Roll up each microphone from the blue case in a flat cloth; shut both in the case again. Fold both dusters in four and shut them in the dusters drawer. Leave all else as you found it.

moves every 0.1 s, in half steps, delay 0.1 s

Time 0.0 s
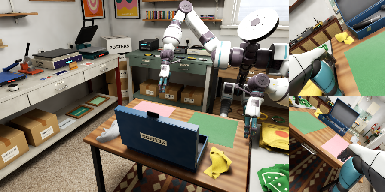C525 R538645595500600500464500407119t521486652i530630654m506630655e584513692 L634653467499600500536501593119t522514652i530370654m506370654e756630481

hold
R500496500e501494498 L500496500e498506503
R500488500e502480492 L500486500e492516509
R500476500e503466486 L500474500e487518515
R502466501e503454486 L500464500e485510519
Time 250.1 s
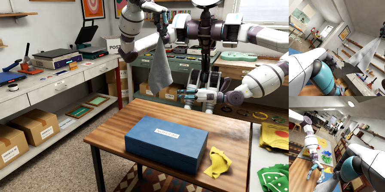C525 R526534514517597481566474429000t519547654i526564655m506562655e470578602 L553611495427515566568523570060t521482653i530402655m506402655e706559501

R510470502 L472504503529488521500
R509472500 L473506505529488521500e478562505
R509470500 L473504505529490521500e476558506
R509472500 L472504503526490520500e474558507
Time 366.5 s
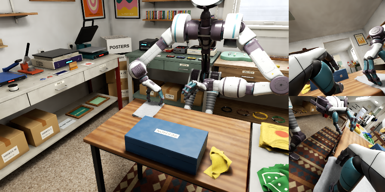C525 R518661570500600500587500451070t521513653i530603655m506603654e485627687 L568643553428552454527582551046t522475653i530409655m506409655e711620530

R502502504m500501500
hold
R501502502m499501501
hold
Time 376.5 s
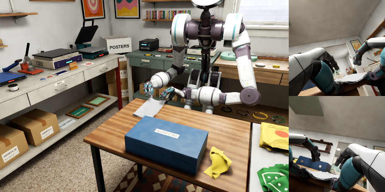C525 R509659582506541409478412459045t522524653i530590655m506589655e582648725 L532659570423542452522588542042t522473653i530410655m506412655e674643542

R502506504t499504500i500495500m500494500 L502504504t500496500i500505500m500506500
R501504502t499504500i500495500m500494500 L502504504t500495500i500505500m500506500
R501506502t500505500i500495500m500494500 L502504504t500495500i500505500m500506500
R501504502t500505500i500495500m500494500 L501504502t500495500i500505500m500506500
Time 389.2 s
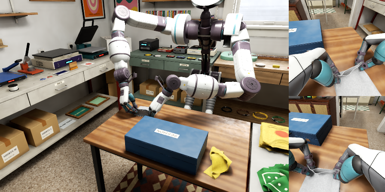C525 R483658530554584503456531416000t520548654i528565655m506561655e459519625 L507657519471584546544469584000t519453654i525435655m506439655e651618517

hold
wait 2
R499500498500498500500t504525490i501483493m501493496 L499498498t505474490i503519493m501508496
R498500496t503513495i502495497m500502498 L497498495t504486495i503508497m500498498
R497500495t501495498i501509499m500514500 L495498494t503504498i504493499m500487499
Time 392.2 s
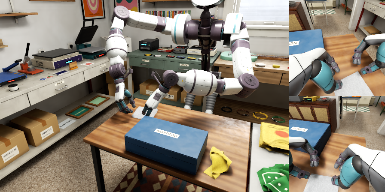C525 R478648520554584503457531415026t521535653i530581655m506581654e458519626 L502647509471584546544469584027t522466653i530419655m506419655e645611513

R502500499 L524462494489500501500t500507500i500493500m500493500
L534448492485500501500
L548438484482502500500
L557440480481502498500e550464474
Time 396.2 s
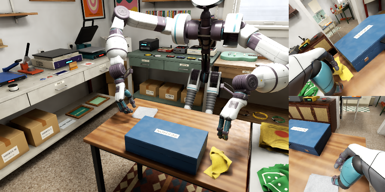C525 R478648519554584503457531415026t521535653i530581655m506581654e458519626 L592642440496600495563506577043t521474653i530410655m506410655e716585511

L485572492496520505500
L489562492497514504500
L494546497497508504500
L496526497
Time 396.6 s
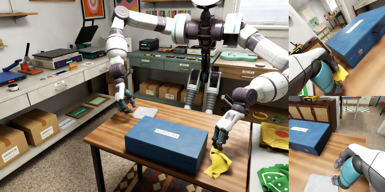C525 R478648519554584503457531415026t521535653i530581655m506581654e458519626 L589655438493600493572510569043t521474653i530410655m506410655e714590512

L497514499498502501500
hold
hold
hold
hold
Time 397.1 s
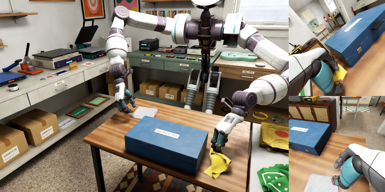C525 R478648519554584503457531415026t521535653i530581655m506581654e458519626 L589658437492599492573511568043t521474653i530410655m506410655e713591513

L500504500
L500506500
L500508500
L500506500
L500506500
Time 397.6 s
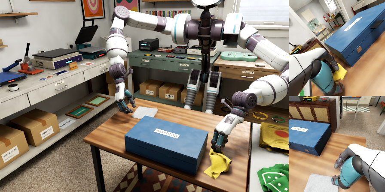C525 R478648519554584503457531415026t521535653i530581655m506581654e458519626 L589659437492599492573511568043t521474653i530410655m506410655e713592513

L499506498
L499508498
L500508500
L500508500m500499500
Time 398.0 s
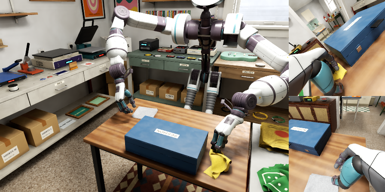C525 R478648520554584503457531415026t521535653i530581655m506581654e458519626 L588659437492599492573511568044t521474653i530410655m506410655e713592513

hold
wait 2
Lt500497500i500504500m500504500
Lt500495500i500505500m500505500
Li500505500m500505500
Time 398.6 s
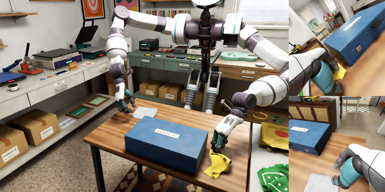C525 R478648520554584503457531415026t521535653i530581655m506581654e458519626 L588660437493599493573510568042t521474653i530412655m506412655e712592513

Li500505500m500505500
Lt501495500i500505500m500505500
Li500505500m500505500
Lt500495500i500505500m500505500
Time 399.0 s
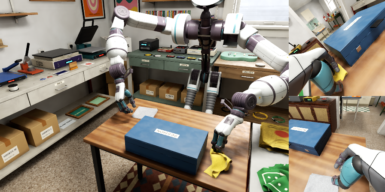C525 R478648520554584503457531415026t521535653i530581655m506581654e458519626 L588660438493599493573510568032t521471653i530419655m506418655e712592513

Lt500495500i500505500m500505500
L499506498t500494500i500506500m500505500
Lt500494500i500506500m500506500
Lt500494500i500506500m500506500
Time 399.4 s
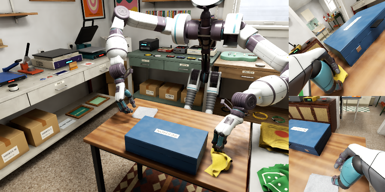C525 R478648520554584503457531415026t521535653i530581655m506581654e458519626 L588660437493599492573510568021t521466654i530425655m506424655e712592513

L502506499t500494500i500506500m500506500
Lt500493500i500506500m500506500
Lt500493500i500506500m500506500
Lt500493499i500507499m500506499
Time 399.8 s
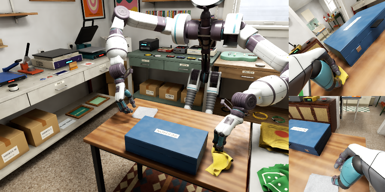C525 R478648520554584503457531415026t521535653i530581655m506581654e458519626 L588660437493599492573511568007t521459654i530433655m506431655e712592513

Lt500493500i500506499m500506500
Lt500494500m500505500
L500506500t500494499
L502508499t500492499m500502500
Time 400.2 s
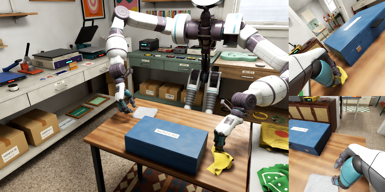C525 R478648520554584503457531415026t521535653i530581655m506581654e458519626 L588660437492599492573511568000t521453654i530438655m506438655e712592513

Lt500492499
hold
L502508499t501488496i499508497m500503498
Lt503480492i499514494m501506497
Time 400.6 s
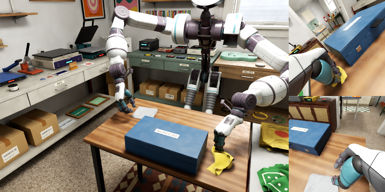C525 R478648520554584503457531415026t521535653i530581655m506581654e458519626 L588660437492599492573511568000t521450654i530437655m506439655e712592513

Lt504475489i498518492m501508496
Lt504476490
hold
L502508499
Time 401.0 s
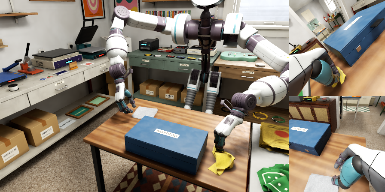C525 R478648520554584503457531415026t521535653i530581655m506581654e458519626 L588660437492599492573511568000t519448653i526437655m506441653e712593513

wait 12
L502510499
hold
L502508499
hold
hold
hold
L504500498503500501500
L503488496
L505464493504502503500
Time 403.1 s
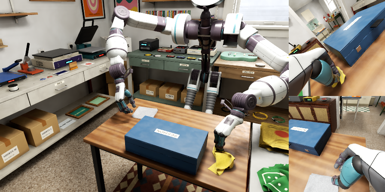C525 R478648520554584503457531415026t521535653i530581655m506581654e458519626 L588660437492599493573511568000t519448653i526437655m506441653e712593513

L505440493505502504500
L507420492508502507500
L504414495511502508500
L506408495509502509500e516460492
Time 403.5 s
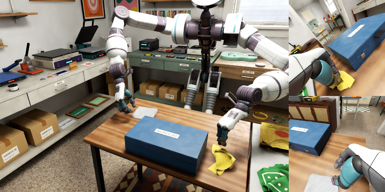C525 R478648519554584503457531415026t521535653i530581655m506581654e458519626 L589648436489599497573511567000t519448653i526437655m506441654e714588512

L506410499509502509500
L505410502510502511500t503500500i504499500m500494501
L504408503510502511500
L505408504508500512500
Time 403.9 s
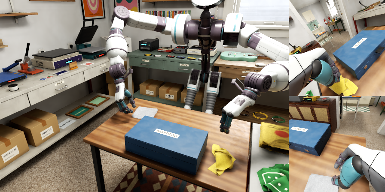C525 R478648519554584503457531415026t521535653i530581655m506581654e458519626 L590629436482598503573512567000t520448653i528435655m506439654e718581511

L503410505508502512500t502489497i500508497m500502499
L504410507510502511500e510470497
L502412512514502511500t502495498i500504498m500501499e507468496
L498414521517502511500t502500499i500501499m500499500e507472496
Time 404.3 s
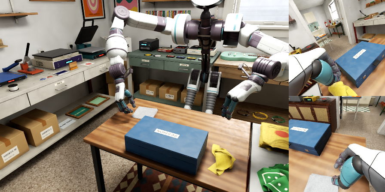C525 R478648519554584503457531415026t521535653i530581655m506581654e458519626 L591611438475596509573513567000t520447653i530435655m505437654e720576511

L495416530517504511500
L492418533519506510500t501498499i500503499m501501500
L492416533520506512500
L492420533522504511500m500501500
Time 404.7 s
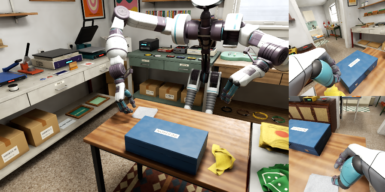C525 R478648519554584503457531415026t521535653i530581655m506581654e458519626 L589593444468592521574511566000t520449652i530435655m506436654e721571510

L492418533522504511500
L491416534520504512500e495480494
L491420534520504512500e497478495
L493420535522504511500i500502500
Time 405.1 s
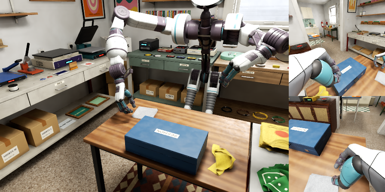C525 R478648519554584503457531415026t521535653i530581655m506581654e458519626 L587577452461586534575508566000t520449652i530435655m506437654e721569509

L493422535522506511500
L490420537520506512500i500502499
L487424540520504512500
L482430548519504510500
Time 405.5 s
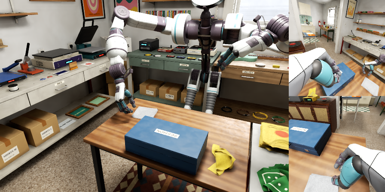C525 R478648519554584503457531415026t521535653i530581655m506581654e458519626 L585560460456577546577506564000t520449652i530435655m506437654e720565508

L480436553519504510500
L476440558516504510500
L475442560516504510500e495490496
L473442561516504510500e493490495
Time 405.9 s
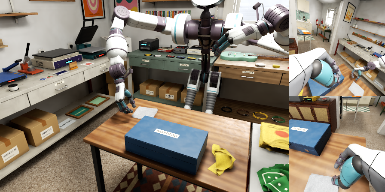C525 R478648519554584503457531415026t521535653i530581655m506581654e458519626 L581547471452567556578503563000t520449652i530435655m506437654e718564507

L475440560519504510500e493492495
L476440562519504510500
L474442563517504511500
L473442561517504511500
